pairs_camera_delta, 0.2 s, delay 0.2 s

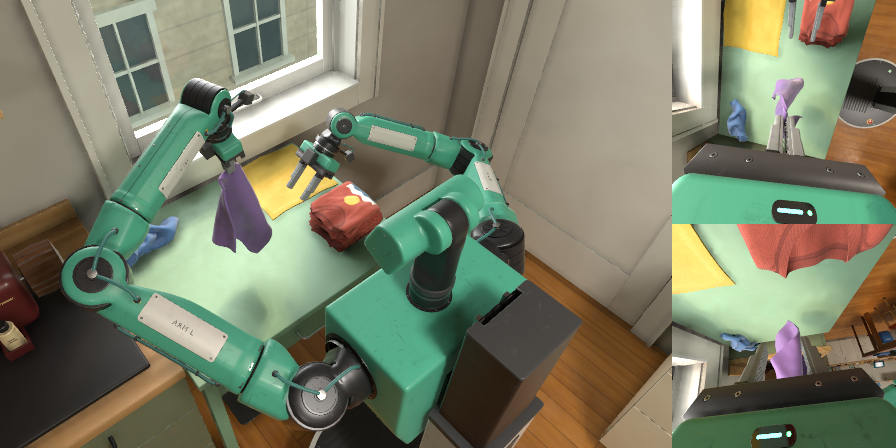R -100 -90 1402, -55 81 21, 65 57 -51, 49. L -237 -127 1167, 2 48 88, 64 67 -38, 4. Base. Camera 1912, 1 -67 -74

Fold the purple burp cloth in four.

R: position x=+0 y=+0 z=+0 | L: position x=-1 y=+0 z=-2 rotation rx=+0.1 ry=+0.0 rz=+0.0 grip=-4 | base forward=+0 left=+0 turn_left=+0.0
